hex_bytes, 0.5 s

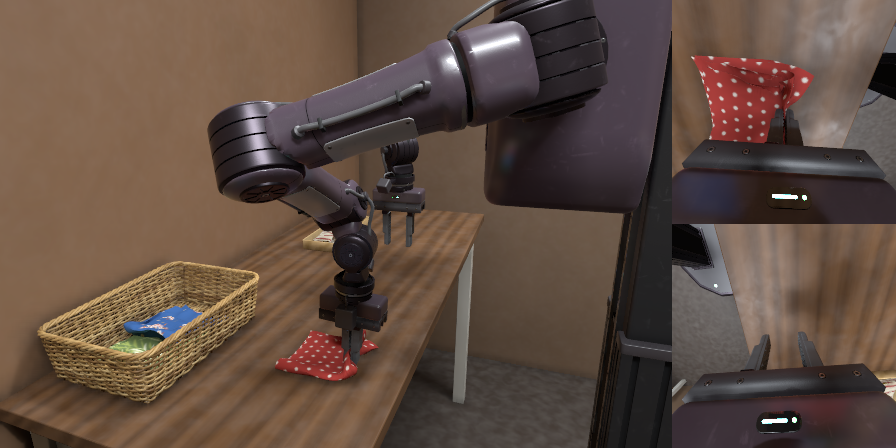R 133 357 1058, 0 100 0, -92 0 39, 39. L 15 476 765, -5 100 2, 92 5 -39, 3. Base. Camera 489, -1 29 96, 100 3 0

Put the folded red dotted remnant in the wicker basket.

800800800800800800A438057BF6BC800800800F81800800800
